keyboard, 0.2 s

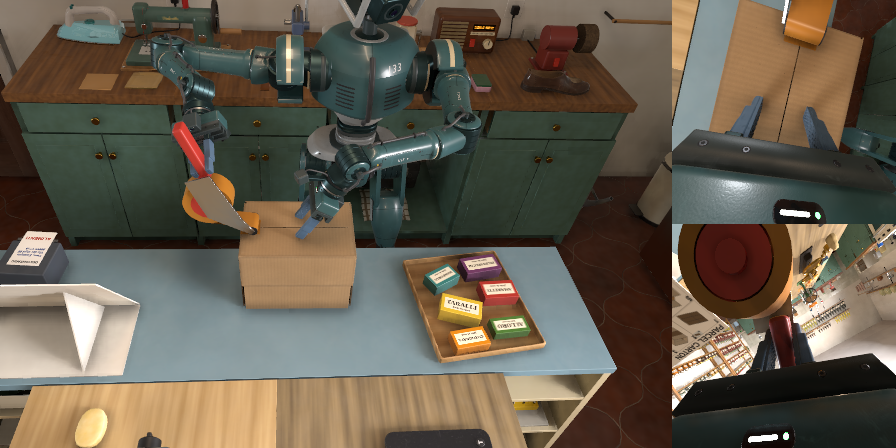R -240 686 857, 17 36 -92, 94 -35 4, 22. L -32 847 874, -51 86 -4, -8 0 100, 57. Base. Camera 1056, 4 69 72, 100 -6 0

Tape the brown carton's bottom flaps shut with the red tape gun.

R> d22 r7 w1 j5 x21
